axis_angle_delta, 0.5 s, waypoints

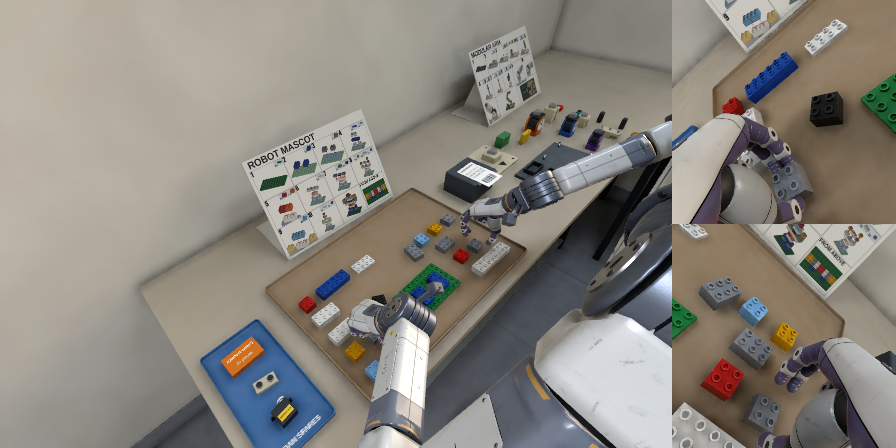R 422 -236 55, 0 0 -100, 100 8 0, 48, tips 15 15 124, 24 78 125, 6 78 125, -10 40 66, -22 39 60. L 429 164 23, 0 0 -100, -100 1 0, 26, tips 15 -26 124, 24 -67 125, 6 -67 125, -10 -40 63, -21 -39 57. Base. Camera 114 481 784, 58 -45 -68, -66 -74 -8

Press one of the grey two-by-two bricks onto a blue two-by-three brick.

right position: -0.1 0.0 0.0; rotation: 0.07 0.11 0.99 0.2; gripper: 4.9; thumb: 0.0 0.0 0.0; index: 0.0 0.0 0.0; middle: 0.0 0.1 0.0; ring: 0.0 -0.1 0.1; little: 0.1 0.0 0.1
left position: -0.4 -5.0 3.0; rotation: -0.25 -0.97 0.03 0.4; gripper: 1.1; thumb: 0.3 -2.9 -1.1; index: -0.2 1.6 -0.5; middle: -0.1 1.5 -0.6; ring: 0.0 0.0 -0.5; little: 0.0 0.0 -0.4
base: 0.0 -0.1 0.0
